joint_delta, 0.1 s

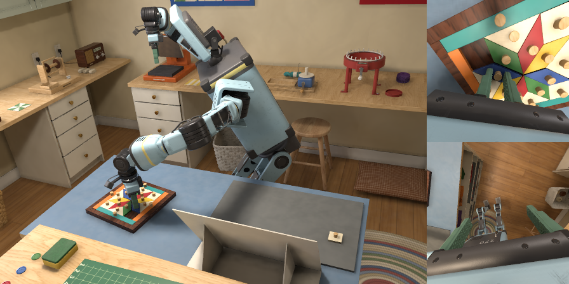R joints 155 38 -81 99 -52 115 -109, 390 -185 447, 0 0 -100, 0 -100 0, 110. L joints -49 121 55 86 -81 67 40, 531 440 36, 0 0 -100, 29 -96 0, 21. Torso joints 401. Base. Camera 279 1712 971, -6 -87 -48, -99 11 -8

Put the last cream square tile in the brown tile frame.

L507498500503501506500507 B500500500
